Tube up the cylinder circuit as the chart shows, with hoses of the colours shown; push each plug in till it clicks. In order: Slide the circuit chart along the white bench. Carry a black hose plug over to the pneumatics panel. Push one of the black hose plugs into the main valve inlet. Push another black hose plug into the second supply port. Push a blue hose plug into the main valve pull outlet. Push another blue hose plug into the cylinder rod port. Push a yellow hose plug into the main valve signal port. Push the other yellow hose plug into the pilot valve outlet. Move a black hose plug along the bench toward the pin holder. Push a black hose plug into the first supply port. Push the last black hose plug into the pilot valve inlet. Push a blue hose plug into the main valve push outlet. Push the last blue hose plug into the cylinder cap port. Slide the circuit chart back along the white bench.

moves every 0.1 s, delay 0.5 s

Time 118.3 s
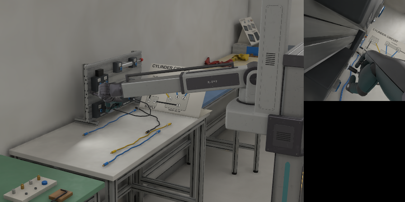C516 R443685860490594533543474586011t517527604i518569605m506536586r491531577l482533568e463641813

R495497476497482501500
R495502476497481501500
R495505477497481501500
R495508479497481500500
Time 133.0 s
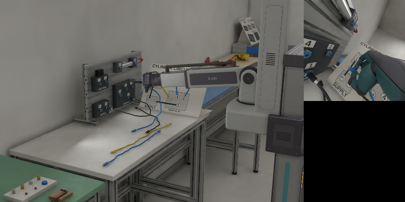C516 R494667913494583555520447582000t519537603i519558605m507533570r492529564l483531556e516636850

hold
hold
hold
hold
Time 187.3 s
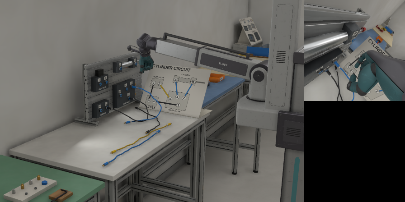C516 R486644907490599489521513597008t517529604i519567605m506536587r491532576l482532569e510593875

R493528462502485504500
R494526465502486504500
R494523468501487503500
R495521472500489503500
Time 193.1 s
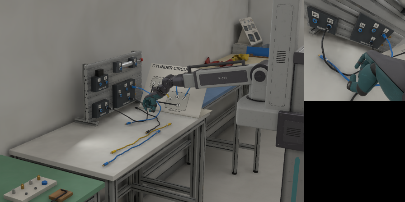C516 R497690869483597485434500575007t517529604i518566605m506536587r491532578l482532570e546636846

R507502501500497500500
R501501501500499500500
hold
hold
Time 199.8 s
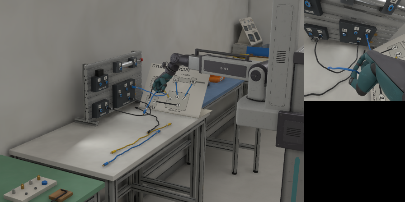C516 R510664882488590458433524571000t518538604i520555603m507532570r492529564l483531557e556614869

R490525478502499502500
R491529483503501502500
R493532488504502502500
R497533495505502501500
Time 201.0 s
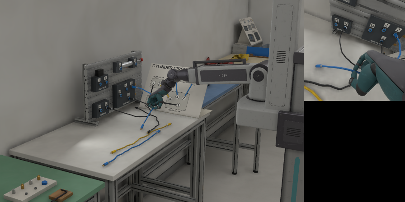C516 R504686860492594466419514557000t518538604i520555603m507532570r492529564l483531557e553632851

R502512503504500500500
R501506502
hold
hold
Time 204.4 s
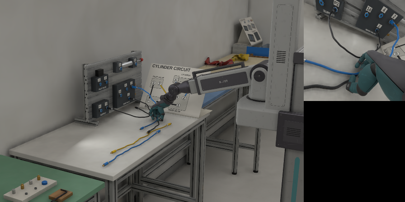C516 R506702865489598481432506573010t518527604i518569605m507536586r491532579l482533570e554645845

R496500491 B501489500
R495500490 B501488500
R494500488 B501486500
R494501487 B501485500
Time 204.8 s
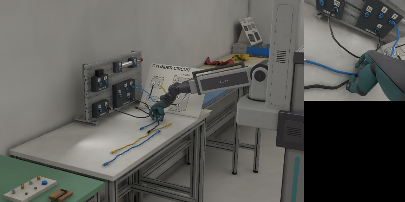C516 R506702864489598481432506573010t518527604i518569605m507536586r491532579l482532570e554645845

R495501488 B501485500
R494500486 B502485500
R494500486 B502484500
R493500486 B501484500
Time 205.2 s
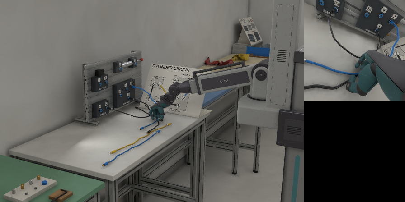C516 R506702864489598481432506573010t518527604i518569605m507536586r491532579l482532570e555645846

R494500487 B501484500
R494500486499500500500 B502484500
R494500486 B502485500
R494500487 B501486500
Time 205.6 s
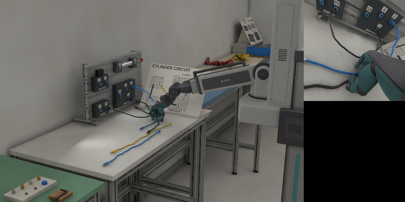C516 R506702864489598481432506573010t518527604i518569605m507536586r491532579l482532570e555645847

R494500488 B501486500
R495500489 B501487500
R495500490 B501488500
R496500491 B501489500
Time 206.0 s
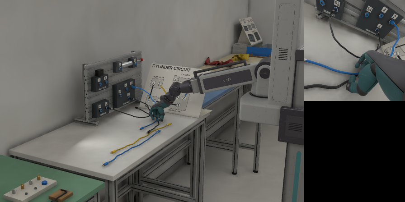C516 R506702864489598481432507573010t518527604i518569605m507536586r491532579l482532570e556645848

R497500493 B501491500
R497500494 B501493500
R497500495 B501494500
R498500497 B500495500
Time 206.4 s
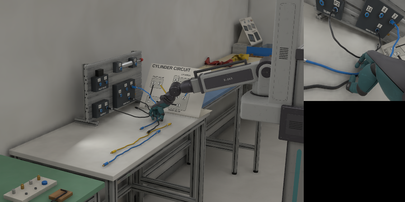C516 R506702864489598481432507573010t518527604i518569605m507536586r491532579l482532570e556645849

R499500499
hold
hold
hold
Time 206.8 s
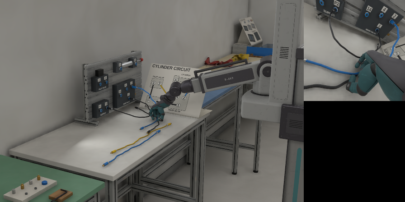C516 R506702864489598481432507573010t518527604i518569605m507536586r491532579l482532570e556645850

hold
R501490494
R500480486500499500500
R496482477501494501500
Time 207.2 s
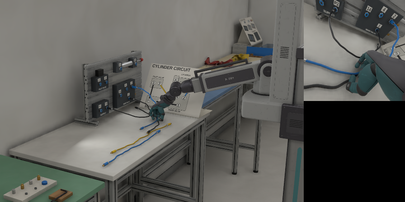C516 R507702864489598481432507573010t518527604i518569605m507536586r491532579l482532570e556644851

R490488472501490502500
R486494471501488503500
R485498473501488503500
R485501474500490503500
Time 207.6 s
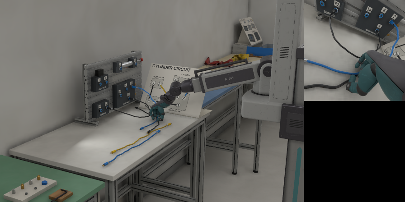C516 R507700863489598481432507573010t518527604i518569605m507536586r491532579l482532570e557643850

R485502476500492502500
R487504479500495501500
R488505482499497501500
R490505485
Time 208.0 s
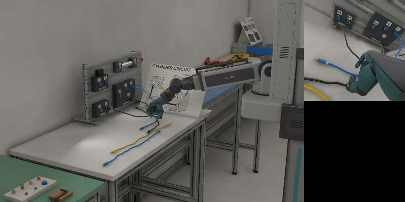C516 R503694851489598482423503564010t518527604i518569605m507536586r491532579l482532570e556639842

R492504488
R496502494
hold
hold
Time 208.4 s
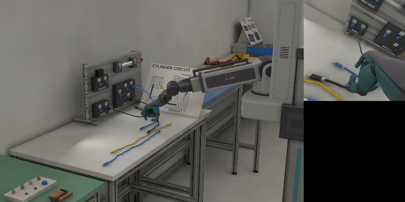C516 R497695840489598481416501554010t518527604i518569605m507536586r491532579l482532570e552641836

hold
hold
hold
hold
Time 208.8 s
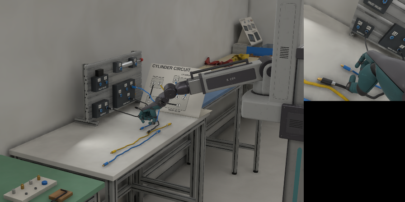C516 R493697835489597481415500553010t518527604i518569605m507536586r491532579l482532570e549642832

R490505500500499500500
R482510498501497501500
R482513498501497501500
R488513499500498500500
R494512500
R498510501
R500506501
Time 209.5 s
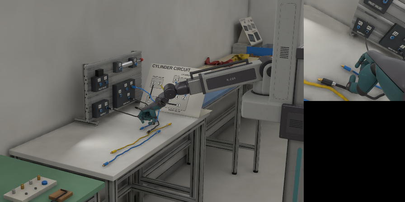C516 R492698835488597481415500552010t518527604i518569605m507536586r491532579l482532570e547643832

R500504501
hold
Rt500502500i500499500r500500498
Rt500506499i501495499m500499497r500499496l501499497
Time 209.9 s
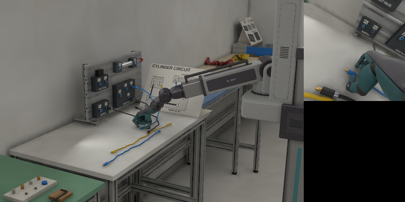C516 R486703833489598481413500549010t518527604i518569605m507536586r491532579l482532570e542648832

Rt500510497i501490496m500498496l501499496
Rt501513496i502488495m500498496r500499496l502499496
Rt501511497i502490496m500498496r500499496l502499496
Rt500510498i501493498m500498496r500499496l501500496
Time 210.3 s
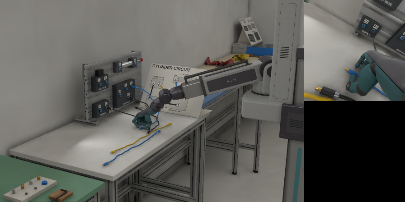C516 R486704834488597481413499549010t518527603i518569604m507536586r491532579l482532570e541649832

Rt501510497i501493498m500499496r500499496l501499496
Rt500511496i501492497m500499496r500499496l501499496
Rt501512495i502491496m500499496r500499496l501500496
Rt501512494i502490495m500499496r500499496
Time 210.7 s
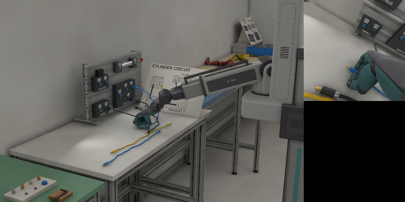C516 R486704833489597481413500549000t518535601i519560601m507534583r491531575l483531567e541649832

Rm500499496r500499496l500500498
Rm500500496r500500496l500500498
Rr500500496
hold
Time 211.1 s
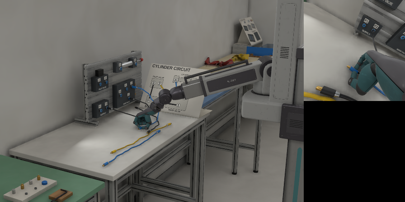C516 R486704833489597481413500549000t519538602i519558601m507533578r492530571l484530562e541649832

Rm500500497r500500497
hold
hold
R500499501498500501500t501516490i501487492
R500496502495501503500t501517490i501486492r500500498
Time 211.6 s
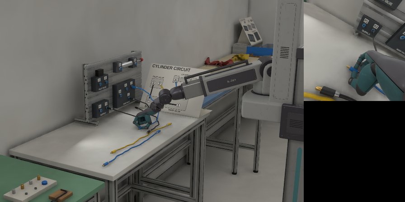C516 R486704833488597481413499550000t519538602i521558602m507532571r492529566l483531557e541649832

R499491502493502504500t502518488i502485491
R500487503491503505500t502515490i501489494r500500497
R502483511491507505500t502510494i501493497l500500499
R504480520491510505500t502509494i501494497
R506479530493514503500l500500501
R507479539495517501500
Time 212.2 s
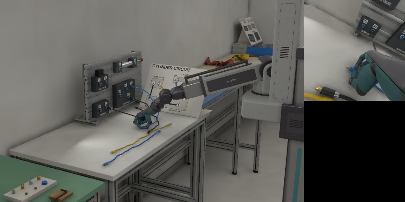C516 R486703833486596478413499550000t518538603i520557602m507532570r492529565l483531556e543649833

R507480542496518500500t502510493i501493496
R506480541497518500500t502512492i501491495
R507478542497518500500t502514490i501489494
R507477542498518500500t502516489i502488493
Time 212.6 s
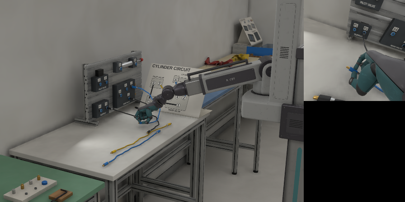C516 R487696837477591467419500558000t518538604i520558603m507532569r492528563l483531555e547645838

R507475542499518499500t503517487i502486491
R506473542499518497500t503519485i500485489
R506471542499518496500
R506469542500518495500i503485490
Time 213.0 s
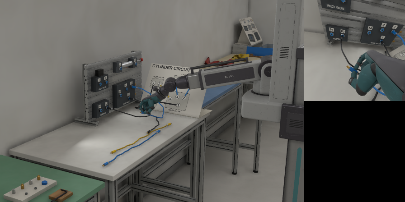C516 R489687854467589468437504577000t518538604i520558603m507532569r492528563l483531556e550637846

R505467541500518494500
R505466540500517493500
R505465540499516492500
R504466539499515491500
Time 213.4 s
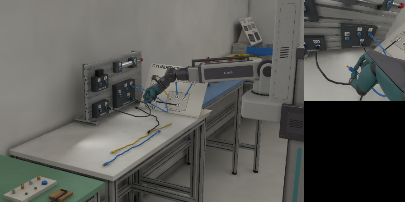C516 R492676872461588475460508591000t518538604i519557603m507532569r492528563l483531556e550628855

R504467537499515491500
R504468534498514492500
R503472531498512493500
R503475528498511494500
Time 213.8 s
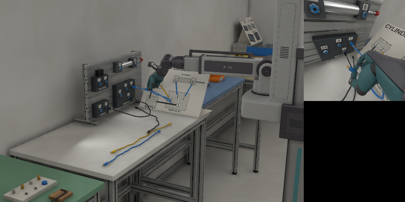C516 R495661890462591484486511598000t518538604i520557603m507532569r492528563l483531556e545614863

R503479525498510495500
R502482522498508496500t502518485i502487492
R502485518499507497500t502517487i502489493
R502489515499506497500t502512491i501493497l501500500
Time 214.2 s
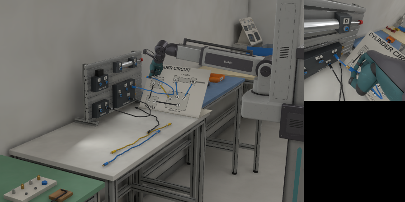C516 R497647906471595488510515598000t519538604i520557603m507532569r492528563l483531556e536599875

R501494509t502510492i501495498
hold
Rl501500501
R499500500
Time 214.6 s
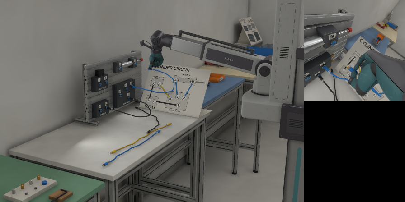C516 R499637917476596489525517595000t518538604i520557603m507532569r492528563l483531556e529589884

hold
hold
hold
hold
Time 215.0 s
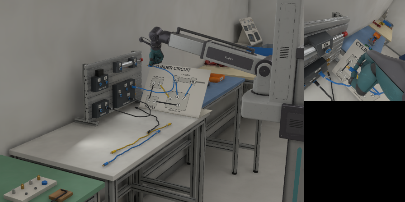C516 R500634921478597489531517594000t519538604i520558604m507532569r492528563l483531555e527586888

hold
hold
Rt501510494i500493496
hold
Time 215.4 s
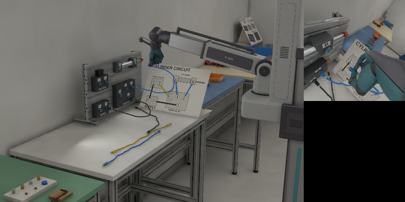C516 R499634921478597489531517594000t519539603i520558604m507532569r492528563l483531556e527586888

hold
hold
hold
hold
hold
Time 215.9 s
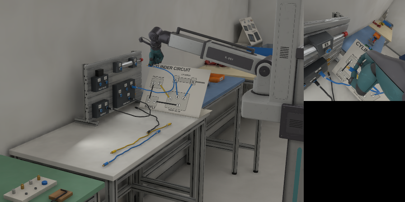C516 R499634921478597489531517594000t519539603i519558604m507532569r492528563l483531556e527586888

hold
hold
hold
hold
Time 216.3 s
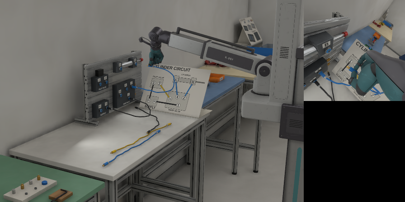C516 R499634921478597489531517594000t518539603i519558604m507532569r492528563l483531556e527586888

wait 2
R491499506499502499500
R482499510498503497500
R478499511498503496500
R479499511499503496500t502511493i502491495r499501500
R482499510499503497500t502513491i503489493
R484499508499502498500t502515490i503488492
R487499507t501514491r500500499
R491499506t501509494i496492494r500500498
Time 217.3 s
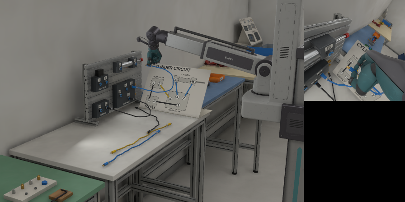C516 R496634923480597489533518593000t518539603i519558604m507532569r492528563l483531556e522585890

R495500503t500507498i501494497
R498500501t501508496i502492495r500500499
Rt501510495i502490494
Rt502512492i503488491
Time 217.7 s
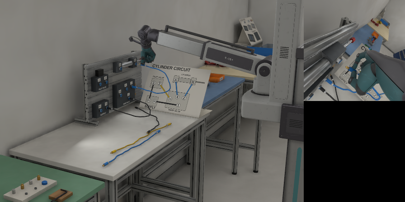C516 R487633926484598488538518591000t519539603i525558604m507532569r492529564l483531556e510584895

Rt502514491i503487490
Rt502515490i503486489
Rt502512492i503488491m500500499r500500498l500500499
Rt502507495i502493494m500499498r500499497l500500498
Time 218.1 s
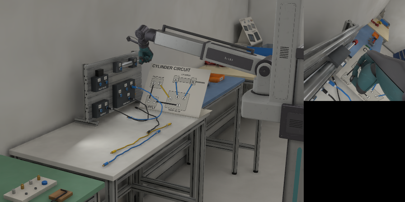C516 R485633928484598488538518591000t518545601i520554602m507532569r492529564l483531556e508584896

Rt501502498i501497497m500499497l500500497
Rt500496502i500502500m500499498r500499497l501500499
Ri501502500m500501502r499501501l501500503
Ri500502500m500502506r499502504l501500506
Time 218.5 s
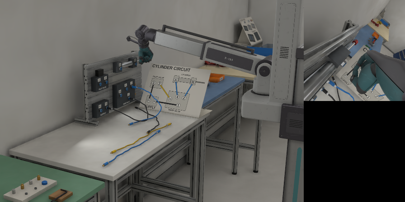C516 R485633928484598488538518591000t518545601i520554602m507532569r492529564l483531556e508584896

Rt500501499i500499498m500502509r499502506l501501508
Rt501509494i501492495r499501505
R504499498t502510493i502491494l500501505
R515496491500499500500t501501498i500499499m500501505r500500503l500501506
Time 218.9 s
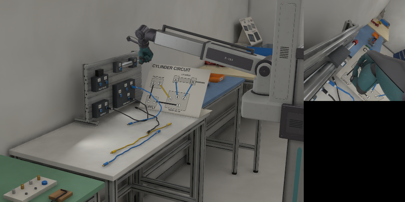C516 R485633928484598488538518591000t518544601i520555602m507531567r493528561l483530553e508584896

R521500484501496500500t500490502i499509503m499502508r500502504
R517513478501491501500t499485504i498514505m499502506r500502505l500501508
R511525474502487501500t499486504m500503505r500501503
R508532472502484501500t500492502m500501503r499500502
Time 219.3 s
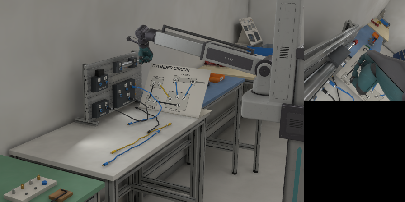C516 R485633928484598488538518591000t517543601i520555601m507533575r492530568l483531560e508584896

R507535470502483502500m500501503r500500502
R507534471502483502500l500501502
R507534471502483502500m500500502r500500501
R507535471502483502500t500501500r500500501
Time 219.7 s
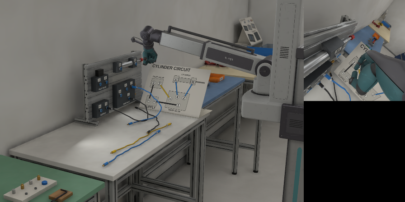C516 R492635921484598488531517593000t517537603i519561603m506535582r492531573l483532565e516586889

R507535471501483503500m500500501
R507534471501483503500
R507533472501483503500
R507533472501483503500
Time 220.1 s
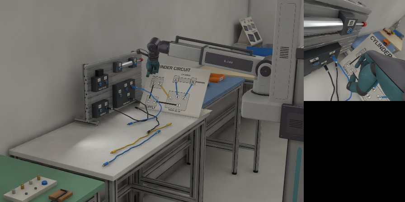C516 R495650908485598487506514599008t517529605i518568605m506536585r492532577l482532569e527600877

R507532473501483503500
R506531475500484502500
R505528478500486502500
R505525480500488502500
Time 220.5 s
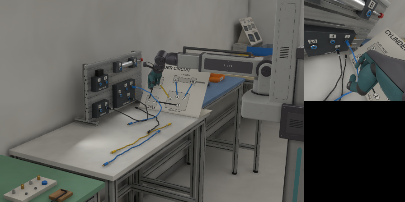C516 R498665894485598486480510597007t517530605i518568605m506536587r492532578l482533570e538614867

R505522482500489502500
R504519484499490502500
R503517487499492502500
R502514490500494501500
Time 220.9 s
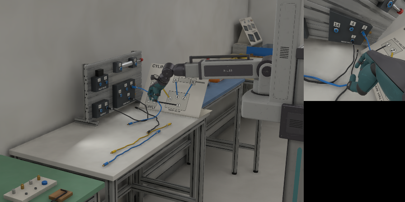C516 R501679882485598484455508589007t517530605i518568605m506536587r492532578l482533570e548626859

R502509493500495501500
R501505497
hold
hold
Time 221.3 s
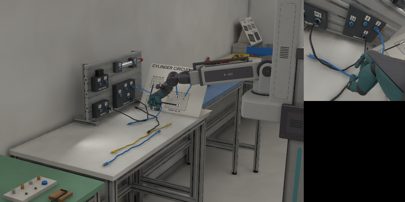C516 R503689873485597482440506580007t517530605i518568605m506536587r492532578l482533570e554635855

R496507506498498498500i499502500
R492515511497496497500t500502500i500498500
R492518511497496498500t500504498i500498498m500500499r500499499l501500500
R495517507498498498500t500500499i500502500m500501500
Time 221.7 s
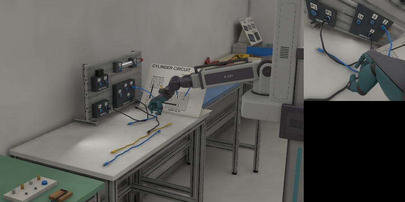C516 R504694869485597481435504575007t517530605i518568605m506536587r492532578l482533570e556639854

R497515504499499499500t500501500i500499500
R498511503t500502499i500498499m500500499
R500506502t501510496i502489495m500498496r500499496l501499497
Rt502516491i503484491l501499496
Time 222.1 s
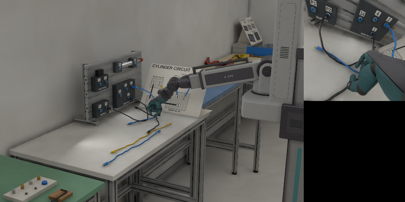C516 R502697872488597478432508573007t517530605i518568605m506536587r492532578l482533570e553641858

Rt502516492i503485492m500498496r500499496
Rt499493504i498506505m500501503r499501503l500501502
R499501501t499489505i498509507m500501503r499501503l500501502
Rt499488505i498510507l500501502
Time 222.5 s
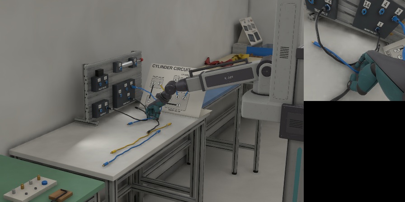C516 R501703873489596476431510571005t517532604i518567604m506537587r492531578l482532570e550646861

Rt499491503i499507504m500501502l500500502
Rt499494502l500500502
Ri499504503l500500502
Rt500504499i500498500
